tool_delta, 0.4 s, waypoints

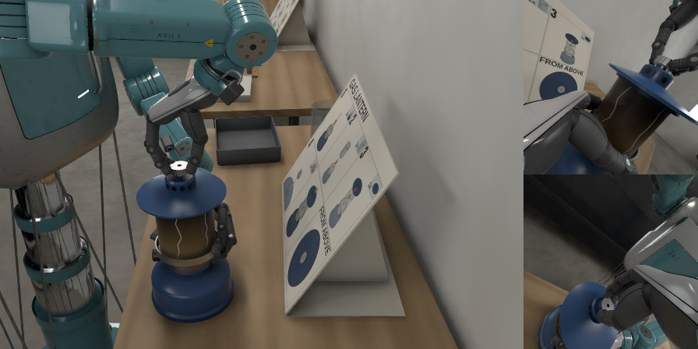R -127 357 662, 0 100 0, -98 0 22, 19, tips 16 30 124, 24 63 125, 7 65 125. L -129 501 664, -40 26 -88, -91 0 41, 95, tips 16 10 123, 23 -103 124, 4 -97 126. Base. Camera 608, -1 49 87, 100 2 0

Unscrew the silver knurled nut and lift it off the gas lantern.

R498500499500500512506t500496499i500503500m500503500 L500500500500500500485t500487502i497525503m503504500 B500500500
